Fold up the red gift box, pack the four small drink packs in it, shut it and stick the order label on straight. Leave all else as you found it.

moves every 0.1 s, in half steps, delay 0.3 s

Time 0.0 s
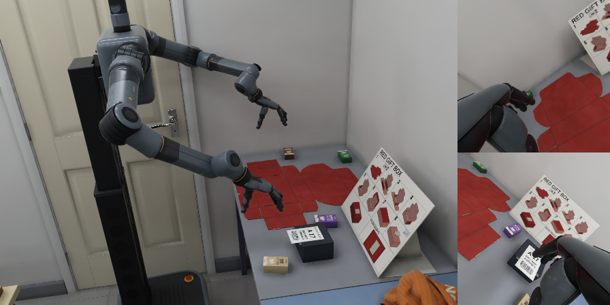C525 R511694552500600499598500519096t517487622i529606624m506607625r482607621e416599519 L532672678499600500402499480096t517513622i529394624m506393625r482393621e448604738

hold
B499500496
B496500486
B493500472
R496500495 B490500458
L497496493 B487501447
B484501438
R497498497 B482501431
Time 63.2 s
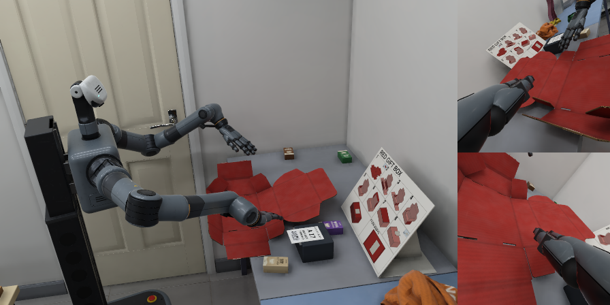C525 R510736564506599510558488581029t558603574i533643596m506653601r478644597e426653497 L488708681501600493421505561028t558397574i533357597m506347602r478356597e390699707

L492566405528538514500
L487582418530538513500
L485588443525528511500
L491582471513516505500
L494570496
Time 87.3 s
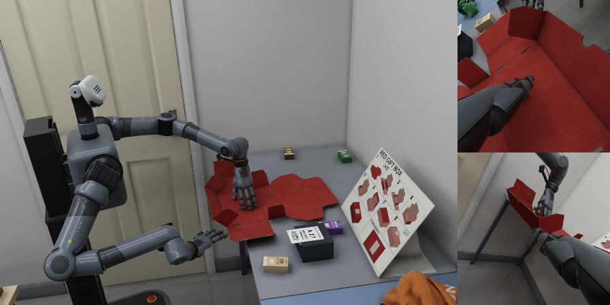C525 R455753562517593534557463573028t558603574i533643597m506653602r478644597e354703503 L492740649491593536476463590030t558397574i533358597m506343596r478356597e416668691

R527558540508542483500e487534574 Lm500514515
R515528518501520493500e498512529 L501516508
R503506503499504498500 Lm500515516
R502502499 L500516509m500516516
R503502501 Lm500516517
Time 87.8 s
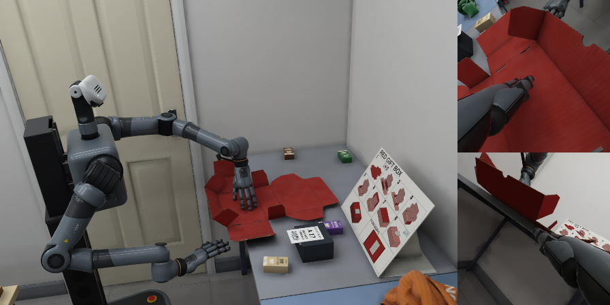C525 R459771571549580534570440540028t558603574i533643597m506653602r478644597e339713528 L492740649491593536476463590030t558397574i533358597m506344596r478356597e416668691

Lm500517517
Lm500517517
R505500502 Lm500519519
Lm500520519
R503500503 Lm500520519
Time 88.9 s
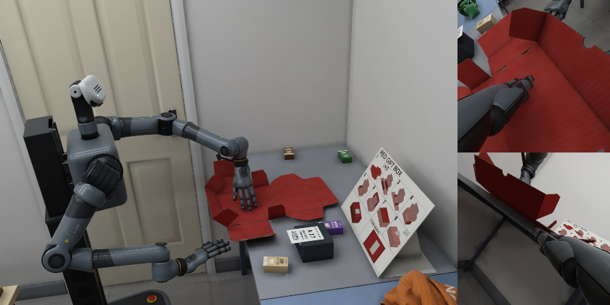C525 R459771571550580533570440539028t558603574i533643597m506653602r478644597e339713529 L492740648492593535476464590029t558397574i533358597m506346600r478356597e416667692

R538452502496492500500e525512491 Lm500521518
R522422501490488498500e509502491
R536434497482480495500i500499500e536504468
R561462494476472491500i500501499e577506441
R576478498479472498500i500502497e598510449 Lm500520517
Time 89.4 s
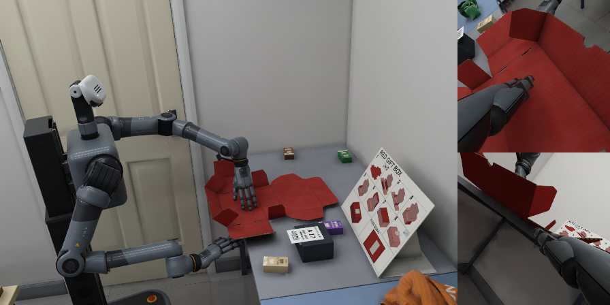C525 R472765572549580535568440542028t558603574i533642597m506652602r478644597e349720529 L493740648492594534476465591028t558397574i533358597m506347601r478356597e415668692

R579478506485480507500i501504495
R578476513489484514500i501506493
R574476519491486519500
R553472531495490524500i501506493
R529470544498492525500
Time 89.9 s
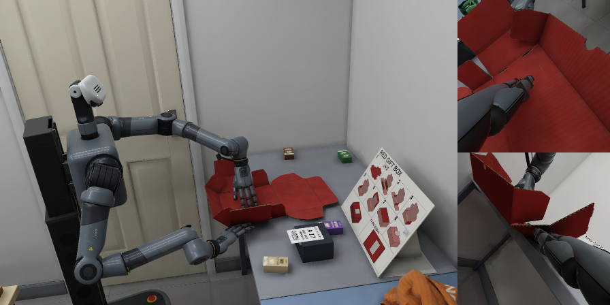C525 R487754571544585530555448565026t558603574i533638601m506652602r478644597e369722520 L493740649492594534475465590027t558397574i533358597m506348603r478356597e415668692

R509478553498494516500 Lm500518516
R496488546i500503496
R485498491501504502500
R481502429500508500500 Lm500517516
R490496399502506499500e459480464
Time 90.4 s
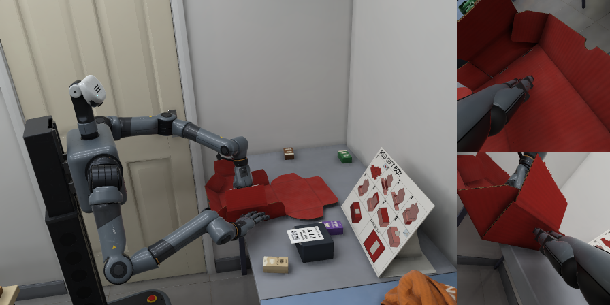C525 R498746581524593530557462573028t558603574i533643595m506652602r478644597e392723519 L493740649492594534475465590027t558397574i533358597m506348602r478356597e415668692

R506484396503500501500i500501499e485476463
R530464407503490501500i500498503 Lm500519516
R553444419501480502500i500497504 Lm500519516
R568426436497472503500 L498526510
R572416461492466506500i500498502 Lm500517515
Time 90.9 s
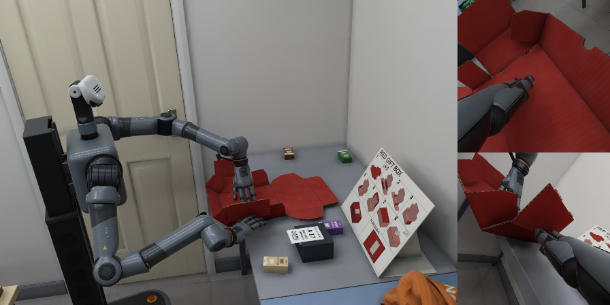C525 R495743564525592530560461570030t558603574i534646592m506652602r478644597e385719513 L493740649492594534475465590028t558397574i533358597m506348603r478356597e415668692

R572414503484462507500 Lm500516514
R568416544477460508500
R556428576471462504500 Lm500515513
R546442598468466501500
R539454610468470497500
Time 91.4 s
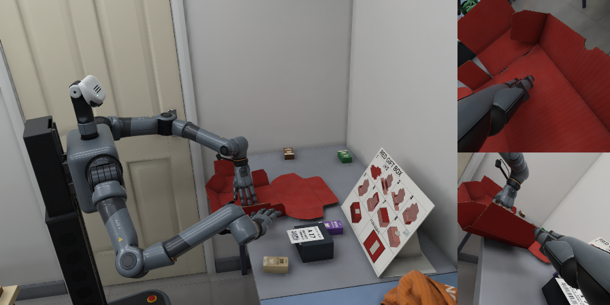C525 R511723552513594531539467586028t558603574i533643596m506652602r478644597e413705506 L493740649492594534475465590027t558397574i533358597m506349603r478356597e415668692

R533460617469474494500 Lm500515514
R528470621472474491500
R527476622473474488500
R525482623474476486500
R523486615476480485500
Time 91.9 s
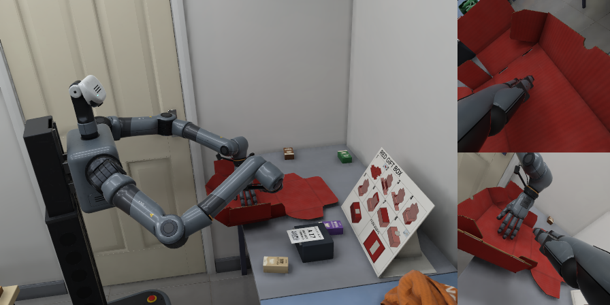C525 R521707577507600505509494599028t558603574i533642596m506652602r478644597e442689520 L493740649492594534475465590028t558397574i533358597m506348602r478356597e415668692

R514494570484488490500
R507500525
hold
hold
hold
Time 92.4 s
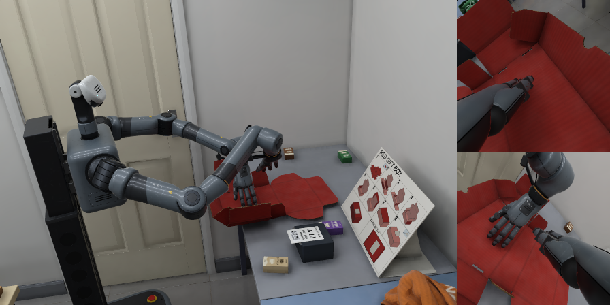C525 R526702605519597484490518598028t558603574i533642596m506653602r478644597e455680542 L493740649492594534475465590028t558397574i533358597m506347601r478356597e415668692

hold
R507506501
R507508501
hold
Lm500516514
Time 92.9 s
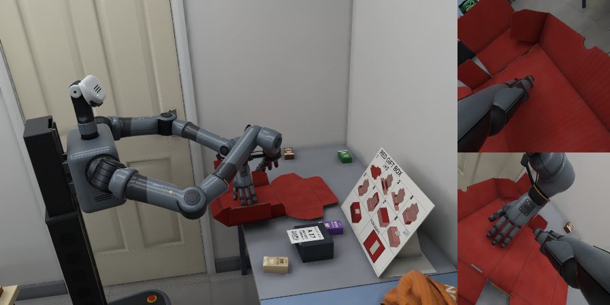C525 R526701605519597485490517598028t558603574i533642596m506653602r478644597e455680542 L493740649492594534475465590028t558397574i533358597m506347601r478356597e415668692

hold
hold
Rt502499500i500499501
Rt516486508i499493508m500496504r500499502
Rt523459526i498484516m500484513r501492509
Rt507429542i497475521m500471518r502481516
